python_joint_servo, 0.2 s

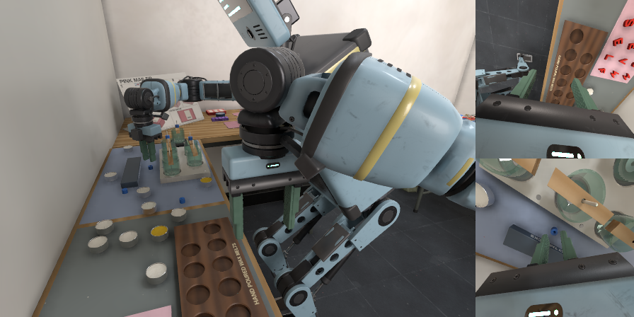R joints 120 45 -84 101 -92 94 10, 535 -230 46, -1 0 -100, -71 71 1, 23. L joints 140 87 -80 131 -72 108 -43, 344 390 163, 0 0 -100, 100 -1 0, 70. Torso joints 295. Base. Camera 467 688 408, -25 -88 -40, -96 28 -2
right.servo_j([2.098, 0.785, -1.464, 1.757, -1.601, 1.640, 0.182])
right.gripper.move(0.023)
left.servo_j([2.440, 1.516, -1.403, 2.290, -1.257, 1.888, -0.752])
left.gripper.move(0.070)
torso.move(0.295)
base.move(0.000, 0.000, 0.000)

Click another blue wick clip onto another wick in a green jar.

right.servo_j([2.076, 0.782, -1.473, 1.756, -1.621, 1.619, 0.182])
